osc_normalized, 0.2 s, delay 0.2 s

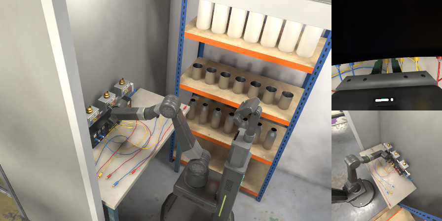R 689 41 868, 38 0 -93, 0 -100 0, 24. Base. Camera -249 1150 2256, 33 -68 -66, -88 -47 4

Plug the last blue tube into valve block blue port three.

[-0.035, 0.004, 0.050, 0.000, 0.000, 0.000, 0.56, 0.000, 0.000, 0.000]
